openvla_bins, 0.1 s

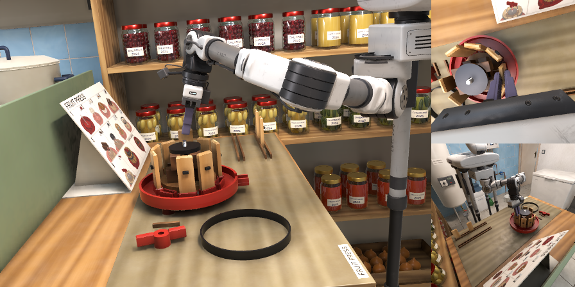R -78 -38 1123, -18 95 26, -4 -27 96, 9. Base. Camera 432, -8 -96 -27

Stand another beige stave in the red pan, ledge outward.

128 133 130 128 128 128 0 128 128 128
